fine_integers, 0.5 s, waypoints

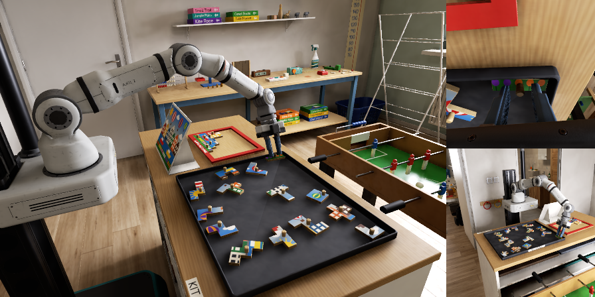R 770 17 33, 3 -40 -91, 100 7 0, 28. Base. Camera 235 -860 536, 30 85 -42, 93 -36 -5
77037,1749,3253,19102,20577,-4038,2834,0,0,0

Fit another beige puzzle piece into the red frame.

77038,1748,3317,19100,20579,-4037,34,-5,0,0
